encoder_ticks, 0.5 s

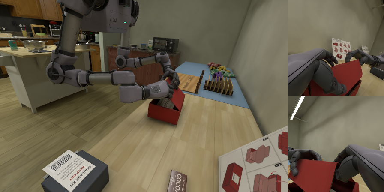R joints -23 10 122 84 -40 -35, 388 -102 982, 31 80 -52, 79 9 61, 3, tips 15 38 123, 21 54 124, 5 56 125, -12 58 122, -30 57 109. L joints -10 -7 118 61 -78 -13, 375 13 978, -20 -81 -55, -87 41 -28, 67, tips 16 -5 124, 24 -86 125, 5 -87 125, -15 -89 121, -37 -90 109. Torso joints 554. Base. Camera 445 -723 1241, -24 87 -44, 95 30 7
1783,2166,3441,3009,1597,1645,3,15,38,123,21,54,124,5,56,125,-12,58,122,-30,57,109,1934,1967,3392,2746,1162,1904,67,16,-5,124,24,-86,125,5,-87,125,-15,-89,121,-37,-90,109,554,0,0,2048

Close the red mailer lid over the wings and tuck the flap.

1786,2177,3414,3095,1614,1541,0,27,76,101,20,42,119,5,49,121,-12,52,120,-30,55,109,1941,1975,3372,2766,1181,1874,42,16,-23,124,24,-77,125,5,-81,125,-15,-87,121,-36,-89,109,554,0,0,2048
